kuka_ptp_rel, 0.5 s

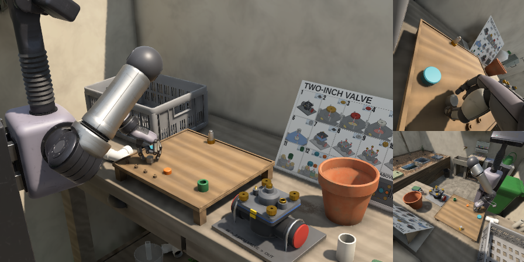R joints 131 -4 61 119 94 76 -34, 363 71 75, 0 0 -100, 84 -54 0, 20, tips 12 16 105, 13 62 105, 5 37 62, -9 34 56. Torso joints 773. Base. Camera -179 -1133 768, 47 78 -42, 85 -53 -4

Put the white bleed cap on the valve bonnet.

PTP_REL {A1 -0.02, A2 -0.11, A3 0.02, A4 0.01, A5 0.01, A6 0.00, A7 0.12}
GRIP(9.4)
SET_thumb({thumb_x -0.2, thumb_y 8.5, thumb_z 0.4})
SET_index({index_x 0.5, index_y -6.1, index_z 0.2})
